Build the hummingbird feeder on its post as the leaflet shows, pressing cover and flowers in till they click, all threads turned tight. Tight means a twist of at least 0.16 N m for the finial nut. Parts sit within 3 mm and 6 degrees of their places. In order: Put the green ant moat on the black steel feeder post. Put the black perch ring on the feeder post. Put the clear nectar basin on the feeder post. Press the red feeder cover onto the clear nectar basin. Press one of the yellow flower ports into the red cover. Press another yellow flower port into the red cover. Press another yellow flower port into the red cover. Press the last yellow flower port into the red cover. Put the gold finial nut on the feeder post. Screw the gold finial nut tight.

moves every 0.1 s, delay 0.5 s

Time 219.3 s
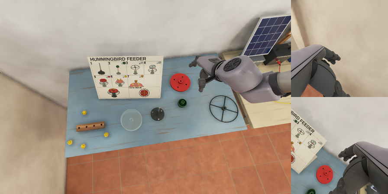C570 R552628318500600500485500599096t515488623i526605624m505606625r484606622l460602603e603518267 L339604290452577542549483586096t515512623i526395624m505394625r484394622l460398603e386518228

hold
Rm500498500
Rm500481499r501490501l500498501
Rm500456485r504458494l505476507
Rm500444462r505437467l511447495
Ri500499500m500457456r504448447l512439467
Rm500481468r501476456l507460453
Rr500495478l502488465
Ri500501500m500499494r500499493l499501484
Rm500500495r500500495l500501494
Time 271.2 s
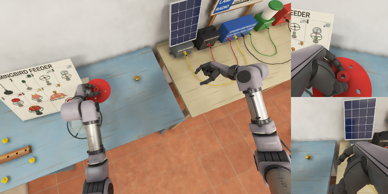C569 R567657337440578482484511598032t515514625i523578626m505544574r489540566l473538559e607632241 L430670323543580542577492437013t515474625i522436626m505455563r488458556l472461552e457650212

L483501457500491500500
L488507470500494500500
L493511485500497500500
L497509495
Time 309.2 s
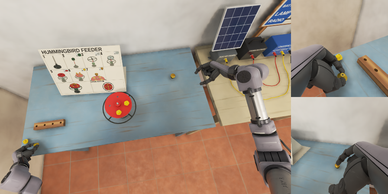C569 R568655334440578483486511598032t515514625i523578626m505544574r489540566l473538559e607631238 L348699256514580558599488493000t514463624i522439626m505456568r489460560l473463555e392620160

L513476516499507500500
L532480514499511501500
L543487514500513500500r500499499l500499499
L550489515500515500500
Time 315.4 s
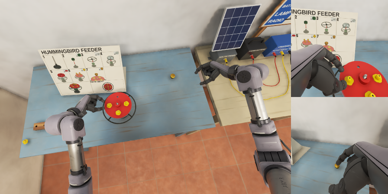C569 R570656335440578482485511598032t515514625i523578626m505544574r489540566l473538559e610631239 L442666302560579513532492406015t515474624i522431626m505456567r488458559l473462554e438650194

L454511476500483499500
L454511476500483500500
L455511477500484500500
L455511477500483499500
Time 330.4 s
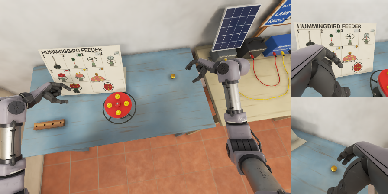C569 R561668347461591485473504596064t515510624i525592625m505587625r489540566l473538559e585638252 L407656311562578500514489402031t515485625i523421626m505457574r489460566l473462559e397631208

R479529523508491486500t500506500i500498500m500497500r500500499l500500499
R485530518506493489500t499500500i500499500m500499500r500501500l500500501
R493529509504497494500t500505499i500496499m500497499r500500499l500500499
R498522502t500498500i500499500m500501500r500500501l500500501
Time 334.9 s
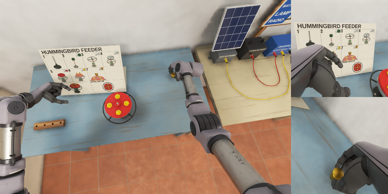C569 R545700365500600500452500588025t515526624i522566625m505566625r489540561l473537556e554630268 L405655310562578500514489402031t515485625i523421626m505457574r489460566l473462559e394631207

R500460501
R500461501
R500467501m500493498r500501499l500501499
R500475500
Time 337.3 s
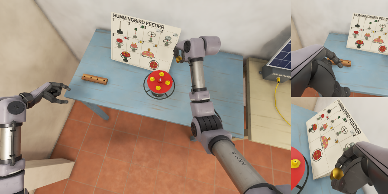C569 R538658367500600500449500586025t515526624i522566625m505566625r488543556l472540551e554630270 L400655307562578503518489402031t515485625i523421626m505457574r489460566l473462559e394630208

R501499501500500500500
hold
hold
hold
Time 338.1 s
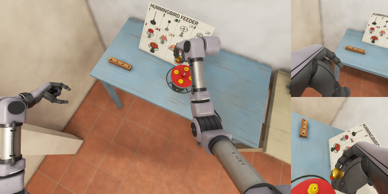C569 R546660370500600500452500588025t515526624i522566625m505566625r488543556l472540551e556631272 L405656314562578501515489402031t515485625i523421626m505457574r489460566l473462559e395632211

R504499495500486500500
R505499494500484501500
R505499493500483501500
R504500493500482500500
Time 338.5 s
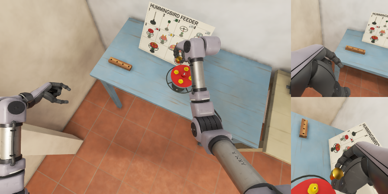C569 R545660369500600500449500586025t515526624i522566625m505566625r488543556l472540551e556631272 L405656314562578500515489402031t515485625i523421626m505457574r489460566l473462559e395632211

R504500493500482500500
R505499493499482501500
R505499493499482501500
R505499494500482500500
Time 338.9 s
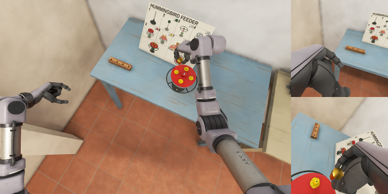C569 R547660367500600500431499572025t515526624i522566625m505566625r488543556l472540551e562630273 L405656314562578500515489402031t515485625i523421626m505457574r489460566l473462559e395632211

R504500493500482500500
R504499493500482501500
R505499494499482500500t503515496m500492497
R505500493499482500500
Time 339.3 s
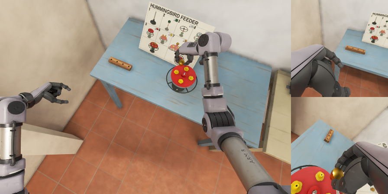C569 R549660364499600500415499553025t515526624i522566625m505566625r488543556l472540551e566628275 L405656314562578500515489402031t515485625i523421626m505457574r489460566l473462559e395632211

R504499493500482500500
R504499493500482500500
R505499494500482500500
R505500493499482501500
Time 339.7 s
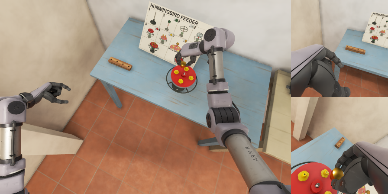C569 R551660360499600500403499525025t515526624i522566625m505566625r488543556l472540551e569624279 L405656314562578500515489402031t515485625i523421626m505457574r489460566l473462559e395632211

R504500493499482500500
R504501494500484500500
R503506495500488500500
R502511496500492500500
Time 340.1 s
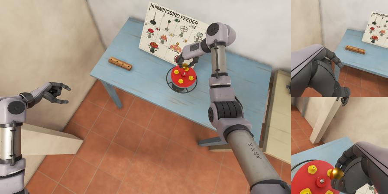C569 R553660358499600500400499501025t516526624i522566625m505565625r488543556l472540551e569620282 L405656314562578500515489402031t515485625i523421626m505457574r489460566l473462559e395632211

R500508498
hold
Rt500516496m500493497
hold
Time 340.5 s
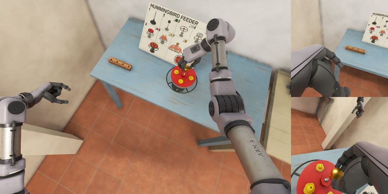C569 R555661355498600499403498474025t516526624i522566625m505565625r488543556l472540551e568615286 L405656314562578500515489402031t515485625i523421626m505457574r489460566l473462559e395632211

R500500501499500500500
R500503501
R499505501499500500500
R499507501
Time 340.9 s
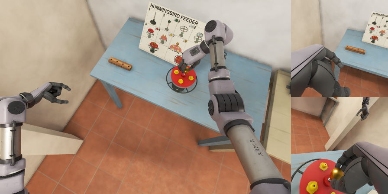C569 R555663354498600499404498471025t516526624i522566625m505565625r488543556l472540551e567615286 L405656314562578500515489402031t515485625i523421626m505457574r489460566l473462559e395632211

R500507501
R501506501
R501507500500502499500
R500506499499517499500
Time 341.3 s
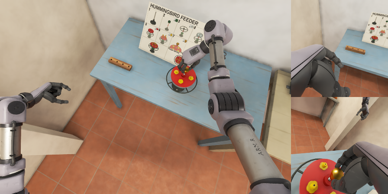C569 R555664354498600498404498471025t515526624i522566625m505566625r488543556l472540551e567613287 L405656314562578500515489402031t515485625i523421626m505457574r489460566l473462559e395632211

R500501501500533500500
R500501500501543501500
R500501500501547501500
R500501500500551501500
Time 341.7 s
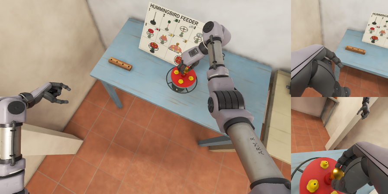C569 R555668353498600497404498471025t515526624i522566625m505566625r488543556l472540551e567614287 L405658311562578501515489402031t515485625i523421626m505457574r489460566l473462559e396634208

R500501500500550501500
R499501500501551500500
R499501500501551500500
R499501500501551500500
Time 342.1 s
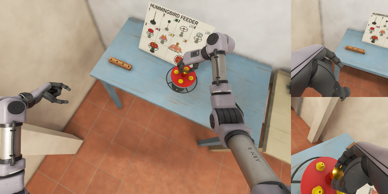C569 R555667355498600498402499522024t515526624i522567625m505565624r488543556l472540551e572625277 L405656314562578500515489402031t515485625i523421626m505457574r489460566l473462559e395632211

R500501501501551500500
R500501500501551500500t503516496m500494498
R500501500500550500500
R500501500500551499500
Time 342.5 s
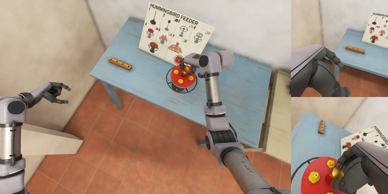C569 R555667355497600500444499583024t514526624i522566625m505565624r488543556l472540551e570639260 L405656314562578500515489402031t515485625i523421626m505457574r489460566l473462559e395632211

R499501500500551499500
R499501500500550499500
R500501501500551499500
R500501501500551499500
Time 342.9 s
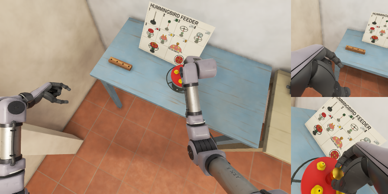C569 R555667355497600502525499597024t515526624i522566625m505565624r488543556l472540551e550643252 L405656314562578500515489402031t515485625i523421626m505457574r489460566l473462559e395632211

R500501500500551499500
R500501500500550500500
R500501501500550500500
R500501500499537499500
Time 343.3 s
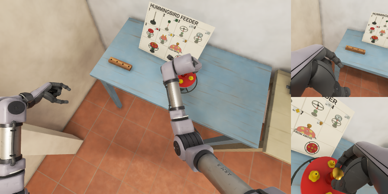C569 R555668354500600503585499553024t514526624i522566625m505565624r488543556l472540551e538637260 L405656314562578500515489402031t515485625i523421626m505457574r489460566l473462559e395632211

R500501500499519499500
Rt505516496i499491497
hold
Rt505515496m500494498
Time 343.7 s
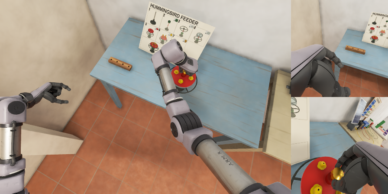C569 R555668355502600503600499491024t514526624i522566625m505566624r488543556l472540551e536627272 L405656314562578501515489402031t515485625i523421626m505457574r489460566l473462559e395632211

Rt502507499i500496499m500497499
R501501500500499501500t499500500i500500501m500500501
R500501501500485501500t499499500i500501500m500501500
R500501501500464500500m500501500
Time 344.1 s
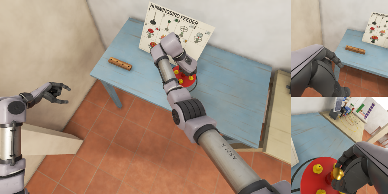C569 R555668354503600502594497466025t514526624i522566625m505566624r488543556l472540551e536617281 L405656314562578500515489402031t515485625i523421626m505457574r489460566l473462559e395632211

R499501499500451500500t500499500i500501500m500500499
R500501498500447500500t500499500i500502500m500501499
R500500500500446500500t500496500i500505500m500504500r500500501l500500501
R500499500501446500500m500506500r500499505l500499504
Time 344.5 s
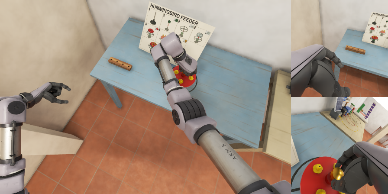C569 R555667355502600502595498469027t514525624i522567626m505567625r488543556l472540551e536617281 L405656314562578500515489402031t515485625i523421626m505457574r489460566l473462559e395632211

R501499500501447500500t501497500m500504500l501498505
R501499499500448500500m500502500r500499505l501498506
R500499500500448500500r500499505
R500499500501448500500r500499505l500500503
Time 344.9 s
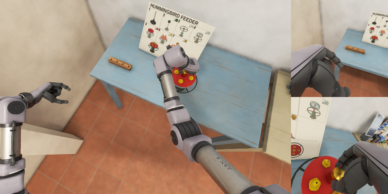C569 R554668355500600501592499540030t514524624i522569626m505569625r488543556l472540551e536632266 L405656314562578500514489402031t515485625i523421626m505457574r489460566l473462559e395632211

R500499500501447500500r500499504l500500502
R500499499500447500500
R500499500500447501500
R501499500499446501500
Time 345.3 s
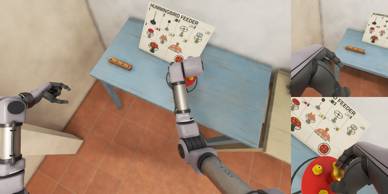C569 R554668355499600500526500597038t515521624i523573625m505573625r489541562l473538558e548643253 L405656314562578500515489402031t515485625i523421626m505457574r489460566l473462559e395632211

R501498500499447501500
R501498500500447501500
R501499500500447501500
R501499500499448500500
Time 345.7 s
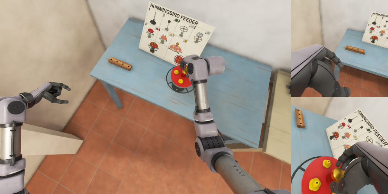C569 R554668354500600500450500586038t515520624i523573625m505573625r489540566l473538559e566641257 L405656314562578500515489402031t515485625i523421626m505457574r489460566l473462559e395632211

R499498500499460501500
R499498499499481501500
hold
R500500499
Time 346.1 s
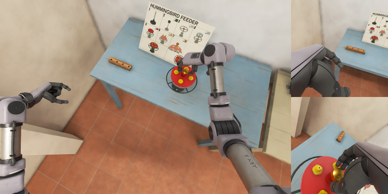C569 R555668354501600501406500534038t515520624i523573625m505573625r489540566l473538559e572633268 L405656314562578500515489402031t515485625i523421626m505457574r489460566l473462559e395632211

Ri500499500
Rt500503500i500496500m500497500
Rt500504500i500495500m500496500
Rt500504500i500495500
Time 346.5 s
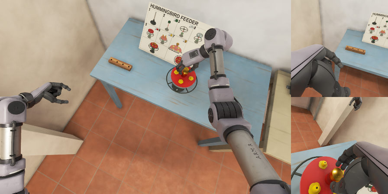C569 R555668354500600500401500488038t515520624i523573625m505573625r489540566l473538559e569621281 L405656314562578500515489402031t515485625i523421626m505457574r489460566l473462559e395632211

Rt500504501i499495500m500496501
Rt500499500i499495500m500496500
Ri499494500m500496500
Ri500499500m500495500
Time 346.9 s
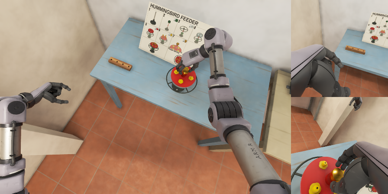C569 R554667354500600500401500489033t515523624i523570625m505571625r489540566l473538559e569621282 L405656314562578500515489402031t515485625i523421626m505457574r489460566l473462559e395632211

Rm500495500
Ri500501499m500495500
Rt500506499i500494499m500498499
Rt501512498i499491498m500496498r500500497l500500498
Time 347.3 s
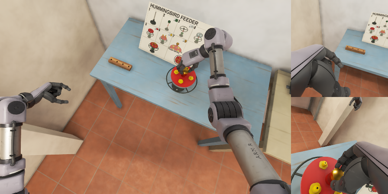C569 R554667354500600500401500489028t515523625i522566626m505567625r489540566l473538559e569621282 L405656314562578500515489402031t515485625i523421626m505457574r489460566l473462559e395632211

Rt501518496i499488497m500493496
R501500500500513500500t501512498i499492498m500495498r500500497l500500497
R501501500500533499500m500495498r500500497
R501501500501546500500i499491498l500500498
R501501500501550500500t502514497i499490497m500493497r500500497l500500498
R500501500500550500500t502515496i499489497r500500497l500500498
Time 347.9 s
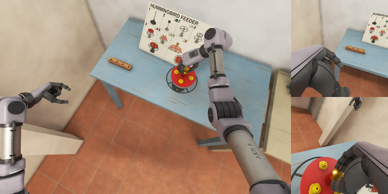C569 R554667354500600500401500489025t515524624i522564626m505564625r489540564l473538558e569621282 L405656314562578500515489402031t515485625i523421626m505457574r489460566l473462559e395632211

R500501500500551500500t502516496m500492497l500500498
R500501500501550500500r500501497l500501498
R500501500501550500500l500501498
R500501500500551500500
